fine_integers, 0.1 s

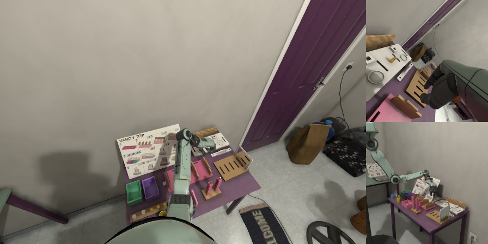R 522 -396 171, -25 -16 -95, -1 -98 17, 4, tips 20 39 148, 21 73 150, 8 52 89, -14 48 79. Base. Head -23 43. Camera 106 -33 955, 67 -29 -69, -40 -92 0
52176,-39633,17119,29455,-526,-3777,416,1965,3923,14813,2134,7281,14956,809,5218,8887,-1357,4840,7911,0,0,0,-4090,7592

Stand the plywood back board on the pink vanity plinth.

54679,-40821,18622,29018,1625,-3800,452,1965,3823,14913,2134,7481,15056,809,5218,8987,-1357,4840,8011,20,0,-2,-4090,7608
